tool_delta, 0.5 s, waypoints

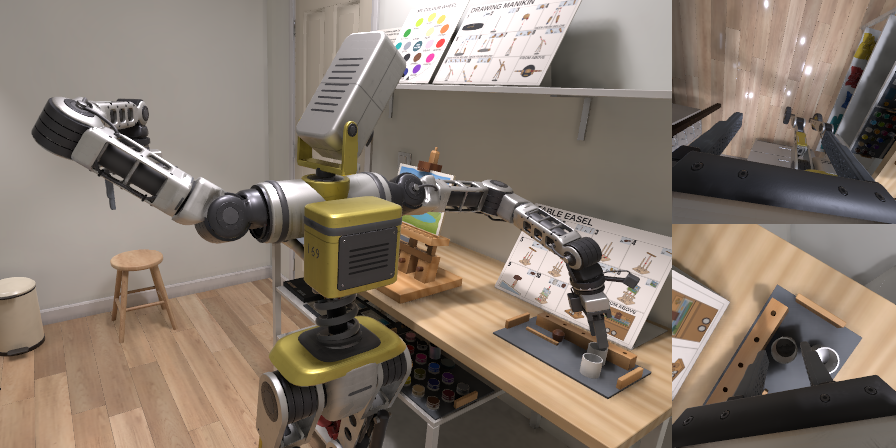R 622 539 937, 33 94 -7, -23 0 -97, 45. L -465 283 1075, 0 100 0, 85 0 53, 110. Base. Camera 612, 1 29 96, 100 -3 0

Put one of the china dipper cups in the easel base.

R488498533499501500500 L500500500 B500500500
